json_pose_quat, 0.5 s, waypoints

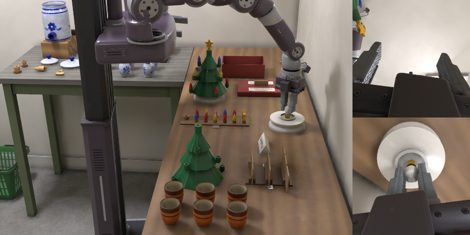R 556 -78 75, 0 1 -100, -77 64 0, 23. L 180 383 266, 96 -26 -7, 27 91 32, 94. Base. Camera 152 -1692 805, 0 91 -42, 100 -1 -3
{"right": {"position": [0.556, -0.078, 0.075], "rotation": [0.001, -0.423, 0.906, 0.003], "gripper": 0.023}, "left": {"position": [0.180, 0.383, 0.266], "rotation": [0.682, 0.213, 0.699, 0.022], "gripper": 0.094}, "base": [0.000, 0.000, 0.000]}

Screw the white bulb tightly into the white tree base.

{"right": {"position": [0.556, -0.078, 0.073], "rotation": [-0.002, -0.207, 0.978, 0.001], "gripper": 0.033}, "left": {"position": [0.181, 0.383, 0.266], "rotation": [0.682, 0.214, 0.699, 0.022]}}
